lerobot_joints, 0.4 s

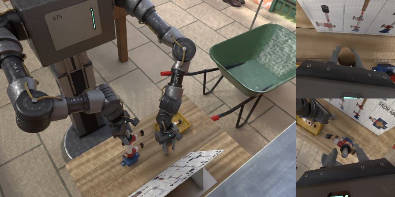R joints 83 8 -107 98 -61 -21 -49, 497 -3 221, 21 21 -96, 71 -70 0, 54. L joints 68 18 -118 72 -36 -23 -49, 586 173 53, 33 -6 -94, -16 -99 0, 34. Torso joints 856. Base. Camera 996 -277 1169, -51 38 -77, 58 81 2
{"right_j1.pos": 82.7, "right_j2.pos": 8.4, "right_j3.pos": -106.5, "right_j4.pos": 98.3, "right_j5.pos": -60.7, "right_j6.pos": -21.3, "right_j7.pos": -49.1, "right_grip.pos": 49, "left_j1.pos": 68.3, "left_j2.pos": 18.4, "left_j3.pos": -117.9, "left_j4.pos": 71.6, "left_j5.pos": -36.0, "left_j6.pos": -23.1, "left_j7.pos": -48.6, "left_grip.pos": 31, "t1.pos": 856.3, "forward.pos": 0.0, "left.pos": 0.0, "turn_left.pos": 0.0}

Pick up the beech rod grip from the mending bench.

{"right_j1.pos": 84.5, "right_j2.pos": 8.6, "right_j3.pos": -107.0, "right_j4.pos": 100.2, "right_j5.pos": -60.9, "right_j6.pos": -20.5, "right_j7.pos": -47.2, "right_grip.pos": 49, "left_j1.pos": 70.4, "left_j2.pos": 19.5, "left_j3.pos": -117.0, "left_j4.pos": 75.5, "left_j5.pos": -38.4, "left_j6.pos": -24.1, "left_j7.pos": -47.1, "left_grip.pos": 0, "t1.pos": 857.7, "forward.pos": 0.1, "left.pos": 0.0, "turn_left.pos": 0.0}
